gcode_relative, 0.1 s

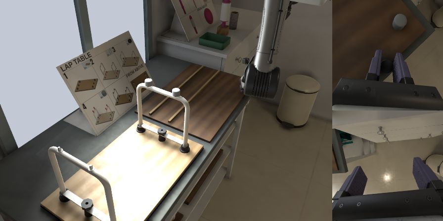R 201 -378 216, 42 6 -91, 14 -99 0, 94. L 141 23 34, 43 -48 -76, -73 -68 1, 25. Base. Camera -226 1188 760, 46 -65 -60, -81 -58 1

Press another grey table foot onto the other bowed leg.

T2 G91 G1 X-0.3 Y0.4 Z5.5 A0.0 B0.0 C0.0 S0.0
